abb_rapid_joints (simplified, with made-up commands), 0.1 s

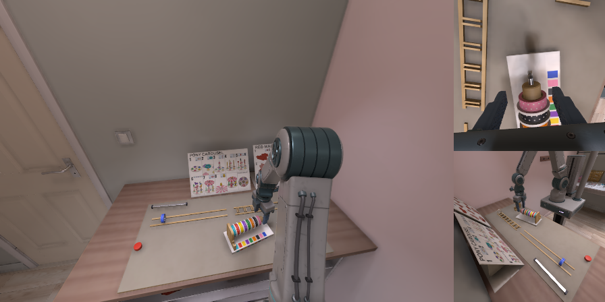R joints 17 21 1 124 -1 36 -117, 449 -110 110, 0 0 -100, -98 -21 0, 62. Torso joints 542. Base. Camera 13 134 739, 85 -16 -50, -18 -98 0
MoveAbsJ [16.6,20.5,1.1,123.7,-0.9,35.6,-117.0], v10, fine, tool0;
g_MoveTo 62.3;
Set_torso [542.3];
Set_base [0.0,0.0,0.0];

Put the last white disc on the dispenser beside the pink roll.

MoveAbsJ [20.1,23.0,0.2,117.8,-0.4,39.0,-119.1], v300, fine, tool0;
g_MoveTo 65.3;
